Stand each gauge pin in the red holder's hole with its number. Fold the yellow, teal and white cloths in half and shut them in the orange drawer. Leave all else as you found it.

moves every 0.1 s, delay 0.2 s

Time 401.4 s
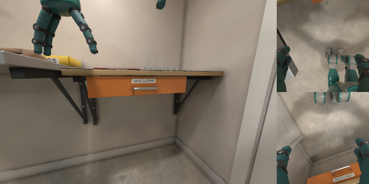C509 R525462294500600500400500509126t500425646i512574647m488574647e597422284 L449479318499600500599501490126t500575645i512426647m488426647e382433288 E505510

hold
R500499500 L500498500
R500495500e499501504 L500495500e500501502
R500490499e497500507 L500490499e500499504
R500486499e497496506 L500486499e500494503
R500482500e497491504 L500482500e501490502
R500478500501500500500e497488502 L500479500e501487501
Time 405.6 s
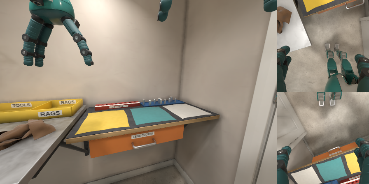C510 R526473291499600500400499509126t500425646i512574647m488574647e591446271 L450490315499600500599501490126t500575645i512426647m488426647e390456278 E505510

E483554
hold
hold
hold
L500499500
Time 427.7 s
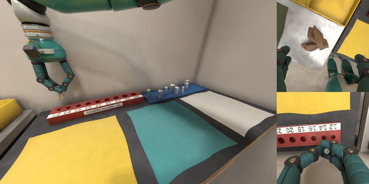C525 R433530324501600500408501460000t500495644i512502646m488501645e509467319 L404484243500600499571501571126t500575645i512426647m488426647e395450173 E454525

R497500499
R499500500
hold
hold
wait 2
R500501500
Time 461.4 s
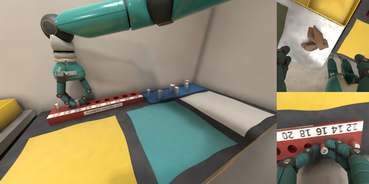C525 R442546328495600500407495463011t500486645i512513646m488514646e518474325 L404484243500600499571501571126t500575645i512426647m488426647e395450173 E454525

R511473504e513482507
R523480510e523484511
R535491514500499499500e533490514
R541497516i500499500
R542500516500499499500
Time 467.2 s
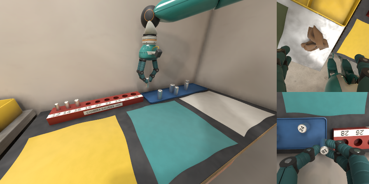C525 R511531356499600500410499457009t500487645i512513647m488511646e581457330 L404484243500600499571501571126t500575645i512426647m488426647e395450173 E454525

R461500485500502501500t500505498m500497499
R462499486i500495498
R463500485500501501500i500494498
R462501484
R462500485500501501500e465502501
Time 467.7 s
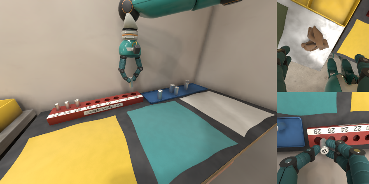C525 R491529348499600500409499459009t500487645i512514647m488511647e567459334 L405484243500600499571501571126t500575645i512426647m488426647e395450173 E454525

R462500485500502501500e465501499
R462500485e464503497
R461500485500501501500e464504495
R462500485500501501500
R463502485500501501500
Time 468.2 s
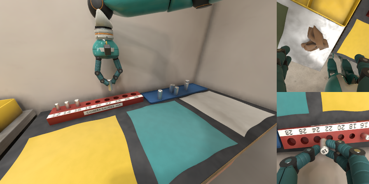C525 R470529340498600499408498461009t500487645i512514647m488511647e548461334 L405484243499600499571501571126t500575645i512426647m488426647e395450173 E454525

R463505485500501501500
R470510488500501501500
R481517494
R491519498
R496515499
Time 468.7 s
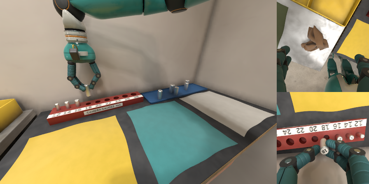C525 R451533332497600499407497463009t500487645i512514647m488511647e529465330 L404484243500600499571501571126t500575645i512426647m488426647e395450173 E454525

R498509500
hold
hold
hold
R501500500
R500502500501500500500
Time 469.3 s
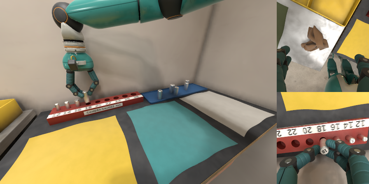C525 R449539332497600499407496463009t500487645i512514647m488511647e526469328 L404484243500600499571501571126t500575645i512426647m488426647e395450173 E454525

R500503500
R500504500501500500500
R500504501
R500504500
R501503500
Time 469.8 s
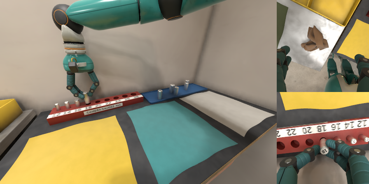C525 R449540332496600500407497463009t500487645i512514647m488511647e526470328 L404484243500600499571501571126t500575645i512426647m488426647e395450173 E454525

R501503500
R500503500
R500504500e498498499
R500504500e498498499
R499503500e499501500
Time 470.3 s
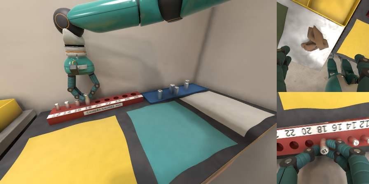C525 R450542332496600501407497463009t500487645i512514647m488511647e526471328 L404484243500600499571501571126t500575645i512426647m488426647e395450173 E454525

R500504500
R500503500
R500502500
R500504500
R500504500
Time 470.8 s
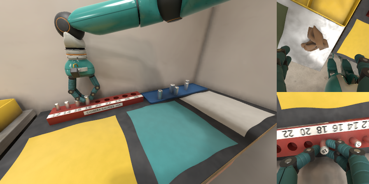C525 R449544332496600501407497463009t500487645i512514647m488511647e525471328 L404484243500600499571501571126t500575645i512426647m488426647e395450173 E454525

R500503500
R500502500
hold
hold
hold
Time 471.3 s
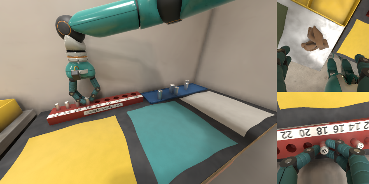C525 R449546332496600501407497463009t500487645i512513647m488511646e525472328 L405484243500600499571501571126t500575645i512426647m488426647e395450173 E454525

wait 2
R500501500t500503499i500497499m500499499
Rt500501500i500499500m500499500
Rt500499500i500501500m500501500
Rt500497500i500503500m500503500
Rt500497500i500504500m500504500
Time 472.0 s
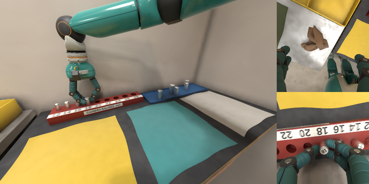C525 R450546332496600501407497463010t500486646i512514647m488512647e525472328 L404484243500600499571501571126t500575645i512426647m488426647e395450173 E454525

hold
Ri500504500
Ri500504500
hold
Ri500505501
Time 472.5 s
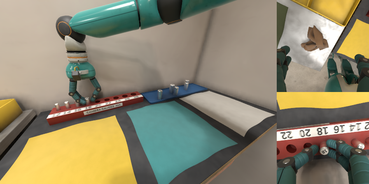C525 R450546332496600501407497463016t500483646i512515646m488515647e525472328 L404484243500600499571501571126t500575645i512426647m488426647e395450173 E454525

hold
Ri500505501
hold
Ri500505502
R499497501t500493499i500512501m500507500
R499490501i500513501
R501481501t500494500i500513500
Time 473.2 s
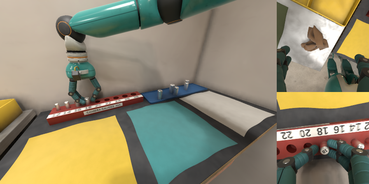C525 R450546332496600501407497463017t500483646i512517646m488516647e525472328 L404484243500600499571501571126t500575645i512426647m488426647e395450173 E454525

R506474502
R515475506i500498500
R529484511i500494500
R538494515500500499500i500493500e535490511
R541499517
